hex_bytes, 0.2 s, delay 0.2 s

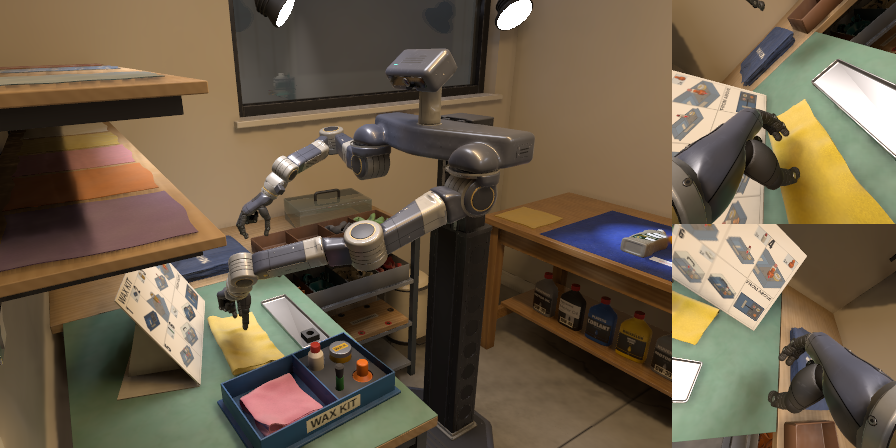R -283 576 1462, 0 100 0, -98 0 -18, 50, tips 15 14 124, 23 79 126, 6 79 125, -9 41 66, -21 39 59. L -281 700 1132, -2 100 2, 47 3 -88, 52, tips 15 -13 124, 24 -80 125, 6 -80 125, -10 -40 66, -21 -39 60. Base. Camera 1576, -1 35 94, 100 3 0

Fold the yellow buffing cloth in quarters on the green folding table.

8007FB8A18008008007AB8008008008008008008008008008008008008008008007FF80589D80080080076D800800800800800800800800800800800800800800800800800800
